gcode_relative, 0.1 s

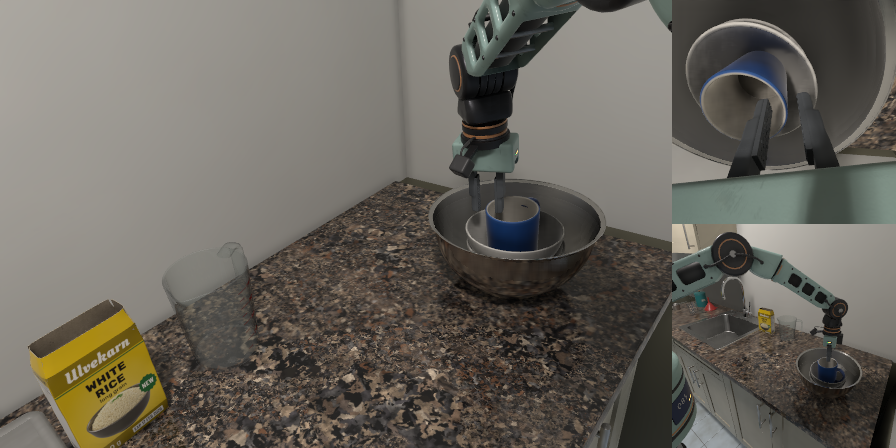R 738 76 122, 2 -7 -100, 50 86 -5, 25. Camera 32 294 520, 88 3 -48, -3 -99 -12

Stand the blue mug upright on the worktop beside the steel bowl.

G91 G1 X0.1 Y-0.6 Z-4.1
